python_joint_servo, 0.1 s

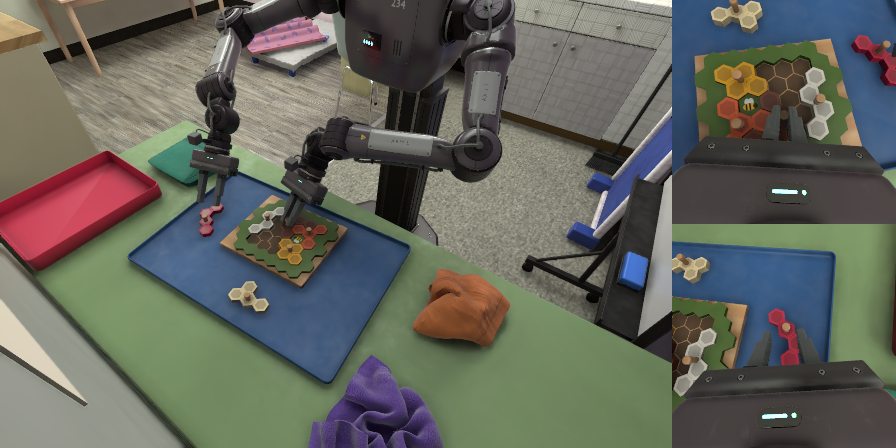R joints 54 53 -72 96 -35 -27 -93, 617 -186 67, 62 24 -75, 35 -94 0, 36. L joints 51 26 -77 100 -50 -65 -59, 523 8 47, 62 -6 -78, -11 -99 -1, 11. Torso joints 698. Base. Camera 950 504 710, -54 -43 -73, -63 78 1
right.servo_j([0.936, 0.924, -1.250, 1.675, -0.607, -0.477, -1.620])
right.gripper.move(0.036)
left.servo_j([0.899, 0.461, -1.347, 1.747, -0.874, -1.129, -1.032])
left.gripper.move(0.011)
torso.move(0.698)
base.move(0.000, 0.000, 0.000)

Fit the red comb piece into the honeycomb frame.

right.servo_j([0.936, 0.924, -1.250, 1.674, -0.607, -0.477, -1.621])
left.servo_j([0.900, 0.461, -1.354, 1.744, -0.864, -1.127, -1.036])
left.gripper.move(0.000)
